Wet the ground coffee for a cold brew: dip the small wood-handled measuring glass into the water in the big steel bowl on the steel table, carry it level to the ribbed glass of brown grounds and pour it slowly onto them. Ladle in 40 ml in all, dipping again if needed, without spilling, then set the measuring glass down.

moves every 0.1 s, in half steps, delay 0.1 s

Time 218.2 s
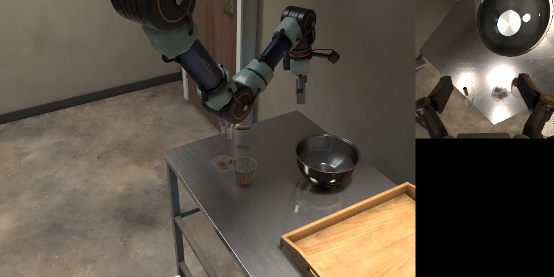C536 R565661523516598510480513403096e508633466

hold
B505500505
B518499517
B532499530
B537499535
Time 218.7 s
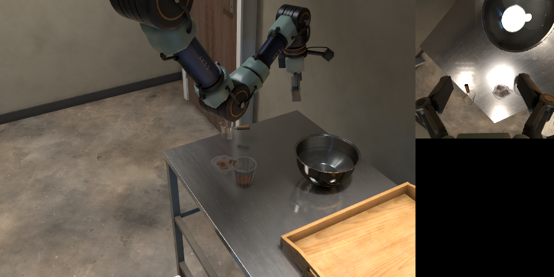C536 R561661530516598511483513402096e506633469

B531500530
B515500515
hold
hold
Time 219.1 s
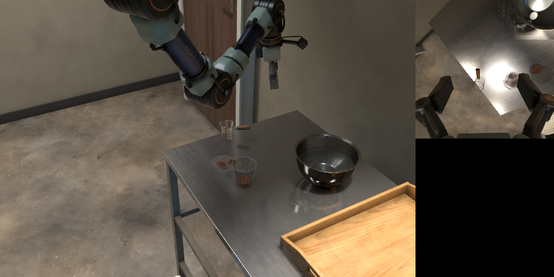C536 R548661546515598511490513401096e497633483

hold
hold
hold
hold
R491512505504498502460
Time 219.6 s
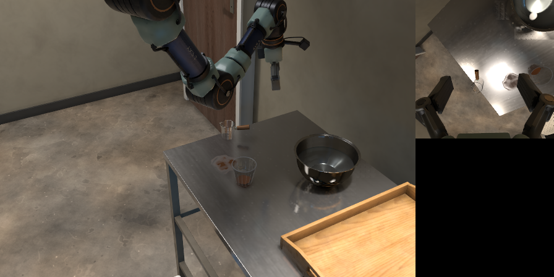C536 R549661545515598512490513401096e497633482

R478526510509494504460
R464546517513490506460
R457564522517490506460
R452578522519492506469
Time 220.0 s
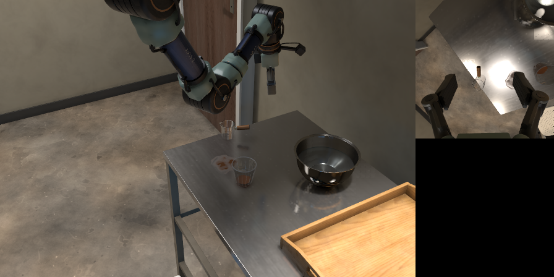C536 R544667548512598518493518402079e494635480

R452586520518492508500
R452592522520494509500
R456592524520498509500
R463588523520500509500
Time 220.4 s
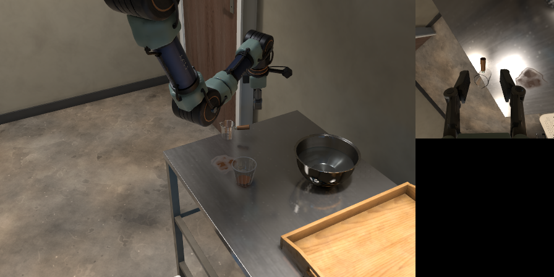C536 R534685553505595531497531405048e488640473

R470582524520502509500
R476566518518502508500
R484546515515504505500
R494524508
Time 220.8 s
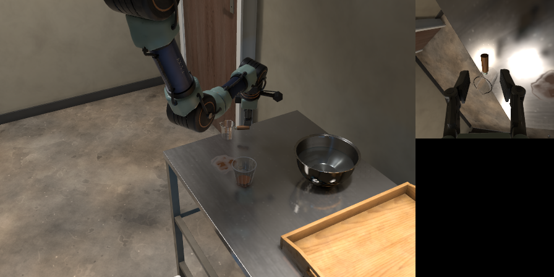C536 R527703558499590544494544410048e485642469

hold
hold
hold
R500510504500498500500
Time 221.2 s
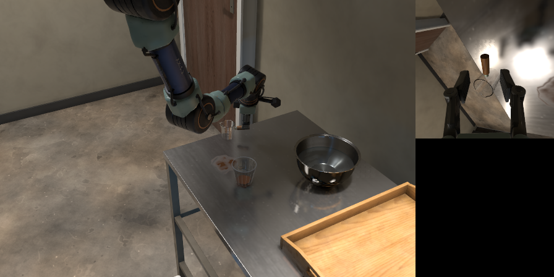C536 R527705559499589546493546411048e485642469

R500520511
R499530517500498500500
R497540521502496501500
R498546523502496501500
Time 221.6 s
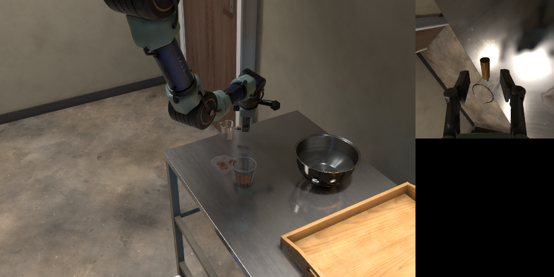C536 R527711561498589546494546411048e486641472

R501546522500496500484
R500536520
R499524513500498500500
R499512506
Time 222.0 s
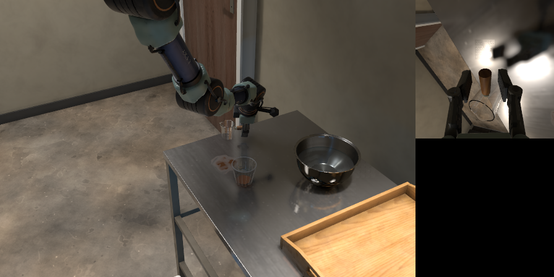C536 R526720566496589546497546411033e491635481

hold
hold
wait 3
R500500500500500500468
hold
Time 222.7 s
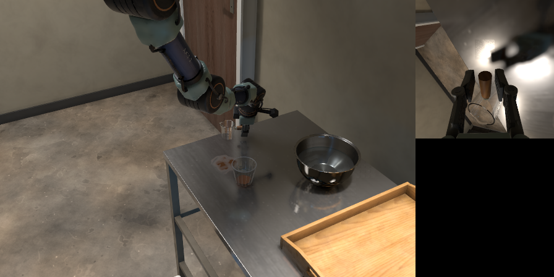C536 R526720566496589546497546411032e492635482

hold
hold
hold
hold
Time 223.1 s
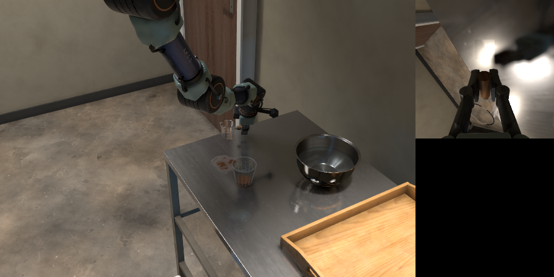C536 R526720566496589546497546411015e492635482

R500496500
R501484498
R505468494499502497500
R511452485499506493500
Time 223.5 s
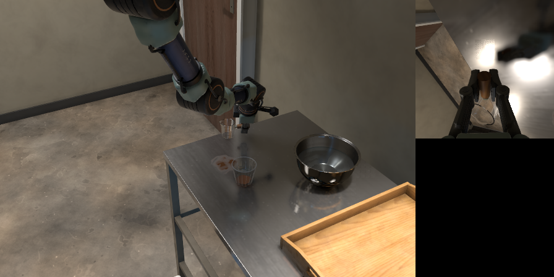C536 R526718566497589546497546411015e491636480

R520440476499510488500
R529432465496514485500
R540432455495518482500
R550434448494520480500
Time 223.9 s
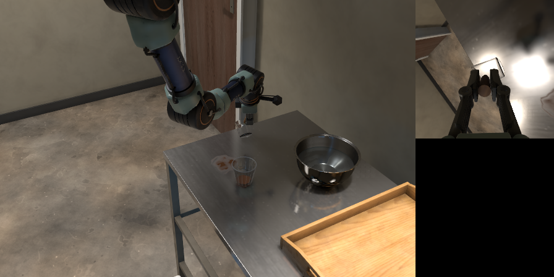C536 R533702558511589544493544411017e484642469

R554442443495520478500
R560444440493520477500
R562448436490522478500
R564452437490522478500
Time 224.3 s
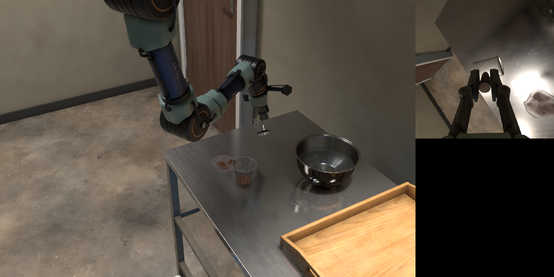C536 R545690545531588536486542410017e482644463

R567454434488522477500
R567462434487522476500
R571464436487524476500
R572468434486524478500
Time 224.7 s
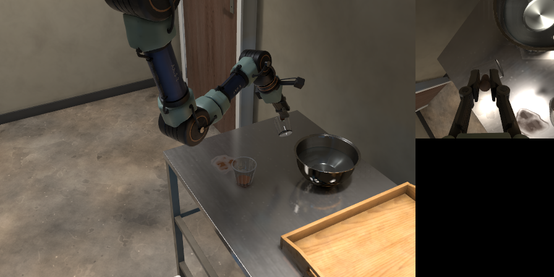C536 R557682533548584524479538410016e481645460

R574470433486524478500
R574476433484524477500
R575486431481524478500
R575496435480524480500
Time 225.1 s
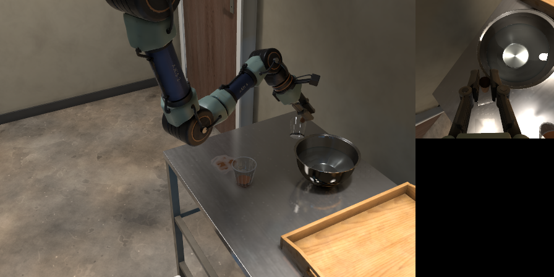C536 R575676516565576503468531411016e484644461

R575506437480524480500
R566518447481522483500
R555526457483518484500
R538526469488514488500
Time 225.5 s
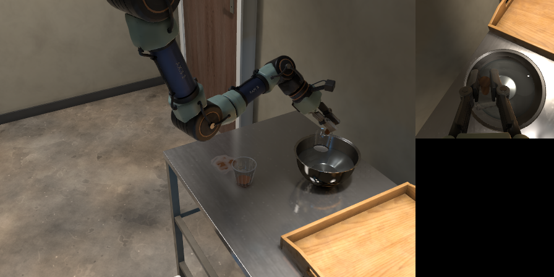C536 R588679505572568484458525413015e489643463

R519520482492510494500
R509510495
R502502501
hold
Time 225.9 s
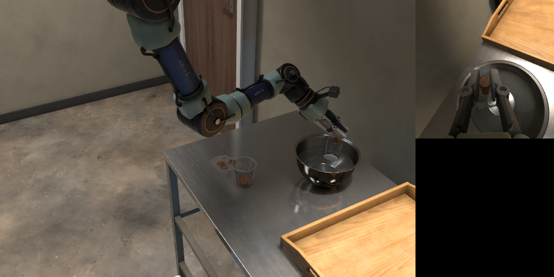C536 R592682502574564477453522414015e492641465

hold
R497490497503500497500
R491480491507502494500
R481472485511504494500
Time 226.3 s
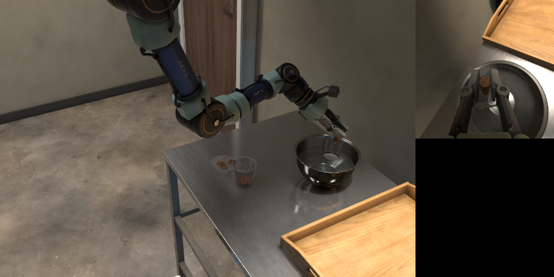C536 R592681502574563478454524415015e491642465

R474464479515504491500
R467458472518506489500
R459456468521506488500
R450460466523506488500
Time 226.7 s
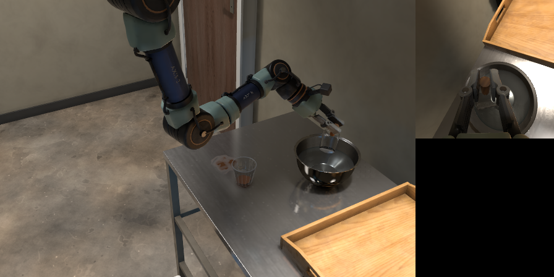C536 R585672497578561483453538420015e484645458

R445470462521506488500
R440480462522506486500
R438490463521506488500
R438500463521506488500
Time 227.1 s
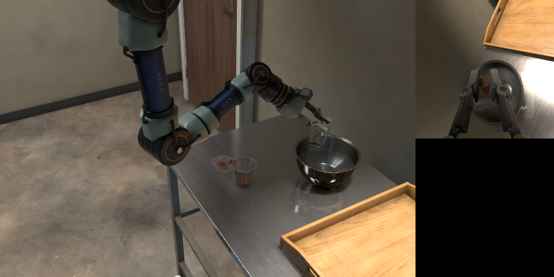C536 R573666489583556490454555430015e470647446

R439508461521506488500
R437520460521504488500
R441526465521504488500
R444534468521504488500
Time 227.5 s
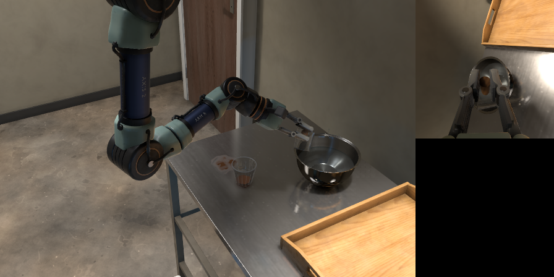C536 R559669481587549495458569442015e455646432

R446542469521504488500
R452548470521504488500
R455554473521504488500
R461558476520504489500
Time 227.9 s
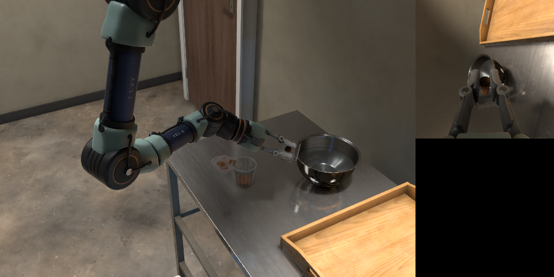C536 R546680473592540500464583457015e445640417

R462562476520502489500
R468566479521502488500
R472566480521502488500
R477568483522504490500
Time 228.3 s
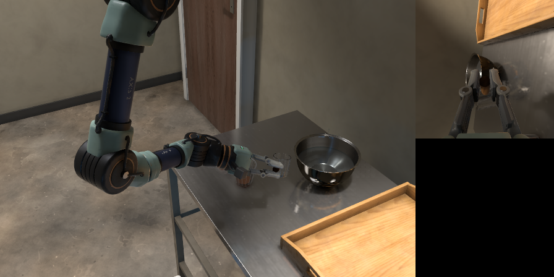C536 R540692469595532503471590468015e444639412

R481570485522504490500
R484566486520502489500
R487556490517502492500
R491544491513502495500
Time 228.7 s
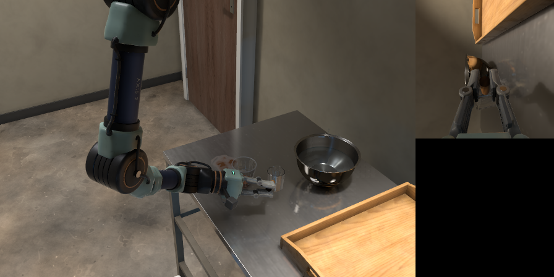C536 R536707466597523506479596483015e449641414

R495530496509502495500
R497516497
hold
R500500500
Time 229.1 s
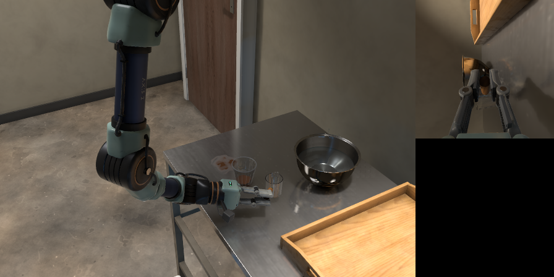C536 R535712465598520506481598488015e453643418

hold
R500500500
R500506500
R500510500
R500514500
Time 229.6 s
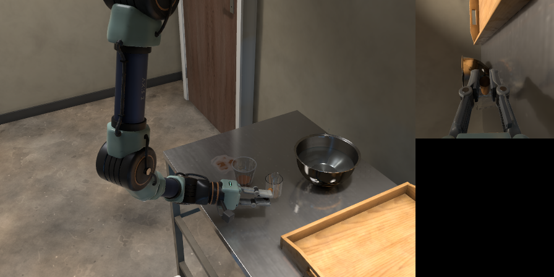C536 R535713465598520506481597488015e454643419

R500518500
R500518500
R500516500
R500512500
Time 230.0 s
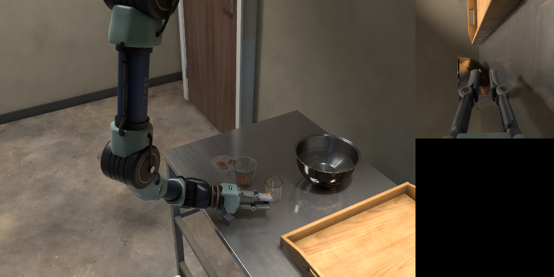C536 R534717465598520506481598488015e455644422

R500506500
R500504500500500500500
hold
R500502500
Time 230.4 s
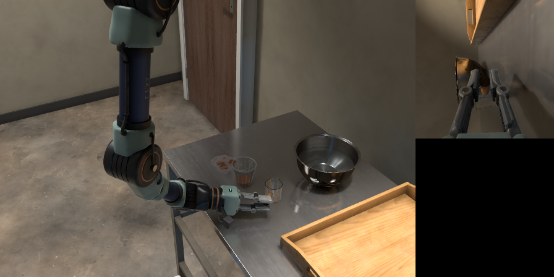C536 R535718465598519506482598489015e456644423

hold
R500502500499500502521
hold
R500500500
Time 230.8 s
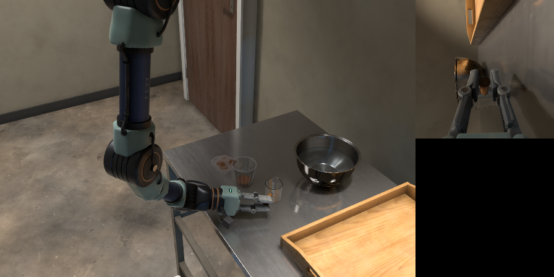C536 R535718465598520506481598489022e456644423

hold
hold
R498500499500502504500
R496498500504504511500
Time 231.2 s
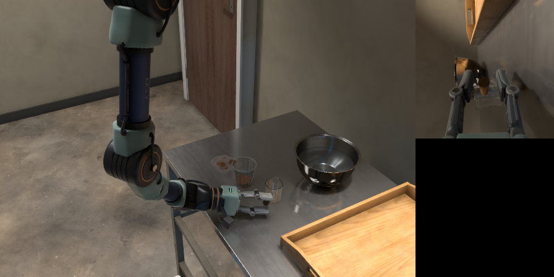C536 R535718465598520506480597489037e456644423

R492498503507506519500
R491496505506508525500
R491494505508510530500
R490494507509512533500
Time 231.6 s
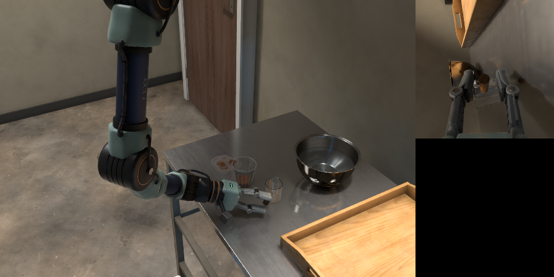C536 R533718466594535502466594495037e454643418

R492492507511512534500
R494490508509510533500
R493488506509510533500
R495488506511512534500
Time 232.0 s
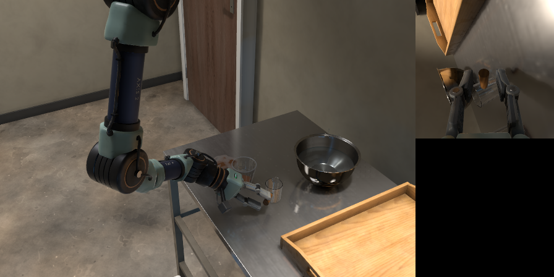C536 R531716467582557498443582505037e450641414

R498488505509512533500
R499486508509512533500
R499486506509510533500
R500484504511510534500
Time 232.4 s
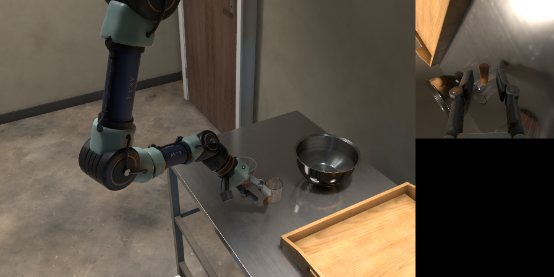C536 R531713469566575496426565517037e445641417

R504484506510510531500
R506486507509510528500
R505490504507508523500
R504492502505506518500
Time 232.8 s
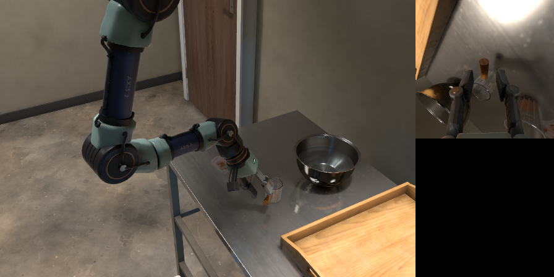C536 R532709470546589499415544527037e444643426

hold
hold
hold
hold
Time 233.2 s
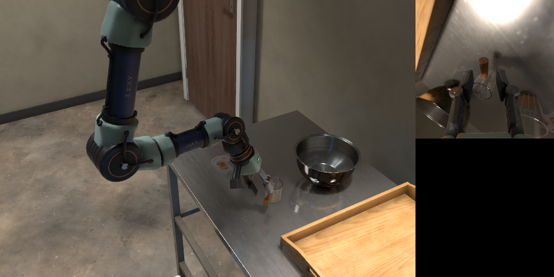C536 R532709470542591499413540529037e445643428

R502506501
R506514501
R513524501
R515530500
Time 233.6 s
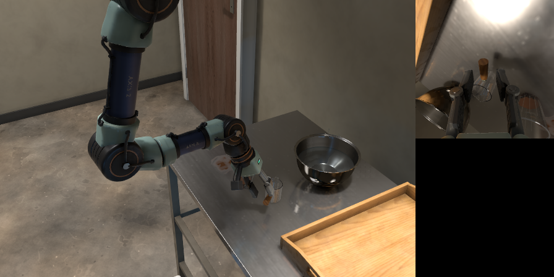C536 R533711470542591499413540529037e445643429

R518534499
R516534499500500500495
R513528500
R509520500
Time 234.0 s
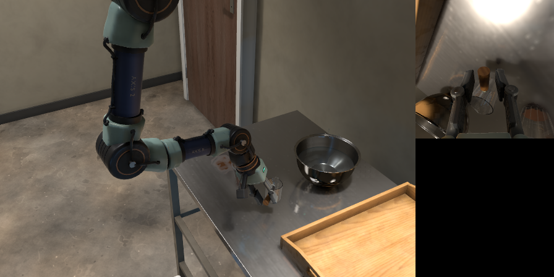C536 R536718470542591499413540529032e448645432

R504510500
hold
hold
R500498500500500500469
hold
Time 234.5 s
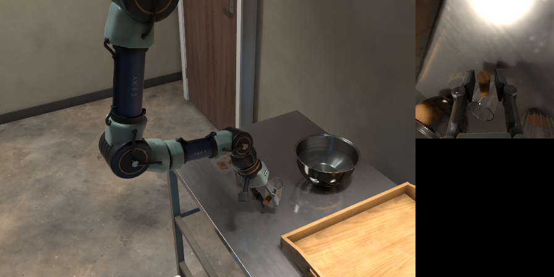C536 R537720470542591499413540529032e450645433

hold
hold
hold
hold
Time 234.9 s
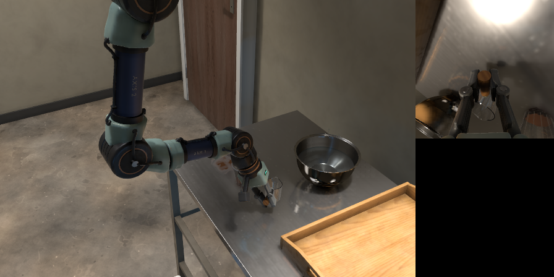C536 R537720470542591499413540529015e450645433

hold
R499490502500498500500
R502474501497496501500
R505456502494494504500
R513440506489490504500
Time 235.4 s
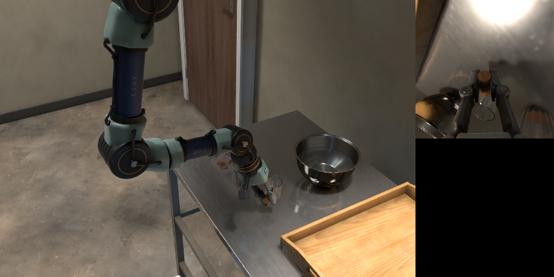C536 R537717470542591499413540527015e449645433

R520426509482482505500
R526418510477478507500
R533416515475476506500
R538418517473474505500
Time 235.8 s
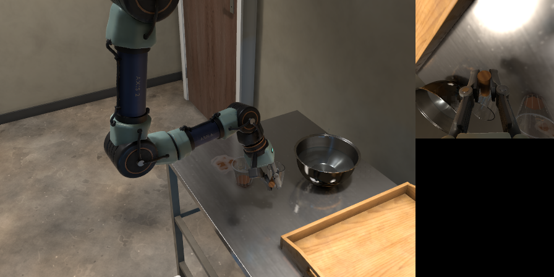C536 R541702471539592493409539512015e454646435

R545422523473474505500
R550428525474476504500
R557436530473476501500
R563446535471474500500
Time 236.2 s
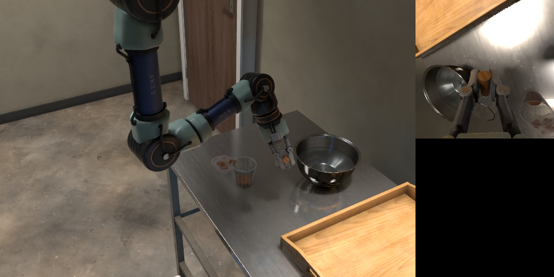C536 R552683477538591481408536484015e470647446

R567462537472474498500
R572474539473474497500
R574488540475474497500
R571498541476474496500
